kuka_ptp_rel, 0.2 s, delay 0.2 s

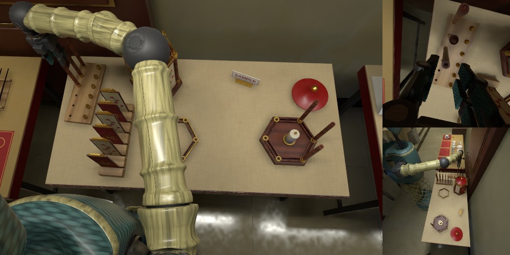R joints 99 -15 70 67 107 74 74, 695 388 256, 0 -1 -100, 7 -100 1, 36. Torso joints 780. Base. Camera 157 -255 1252, 33 8 -94, 19 -98 -1

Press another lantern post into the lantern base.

PTP_REL {A1 -1.63, A2 -0.39, A3 -1.12, A4 -0.72, A5 -0.89, A6 -1.17, A7 -0.08}
